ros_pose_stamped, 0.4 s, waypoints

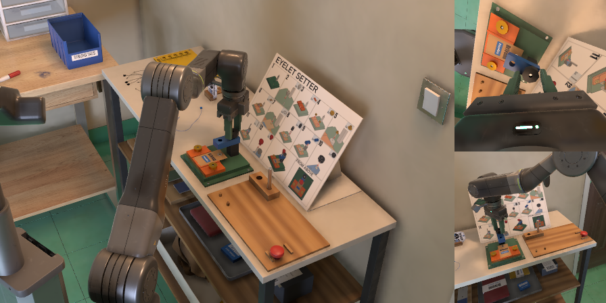R 701 204 105, 0 0 -100, 99 14 0, 42. Base. Camera -492 -709 1136, 63 50 -59, 62 -79 0
pose: {position: {x: 0.7006, y: 0.2040, z: 0.1052}, orientation: {x: -0.655, y: -0.756, z: 0.000, w: 0.001}}
gripper: {position: 0.0416}
base: {forward: 0.0000, left: 0.0000, turn_left: 0.000}

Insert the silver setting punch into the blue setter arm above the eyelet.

pose: {position: {x: 0.6927, y: 0.1830, z: 0.1312}, orientation: {x: -0.637, y: -0.771, z: 0.001, w: 0.000}}
gripper: {position: 0.0417}
base: {forward: -0.0001, left: -0.0001, turn_left: 0.000}
